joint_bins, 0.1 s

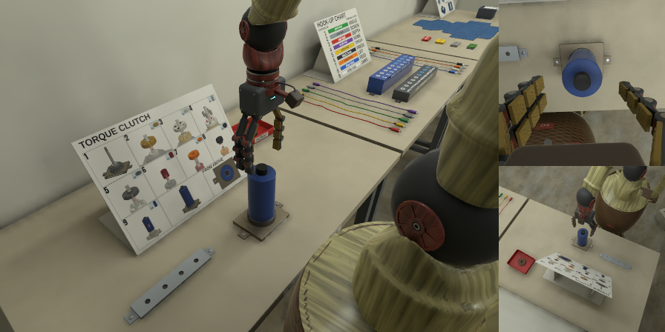R joints 20 -7 35 114 0 38 -20, 414 -135 213, 1 0 -100, 0 -100 0, 103. Torso joints 258. Base. Camera 31 339 638, 53 -60 -60, -76 -65 -2

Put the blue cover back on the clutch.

128 127 126 127 128 132 128 255 128 128 128 128
